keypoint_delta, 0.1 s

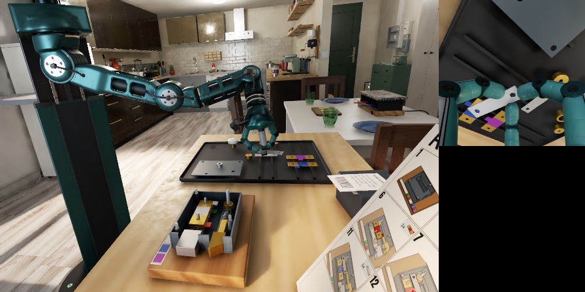R 120 298 770, 10 99 6, -1 -6 100, 20, tips 0 -19 136, 15 8 136, -16 9 137. Base. Camera 1154, -2 33 95, 100 7 0

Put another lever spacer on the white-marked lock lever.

R495498477515497525529495493t500503499i497499498m505496496 B500500500
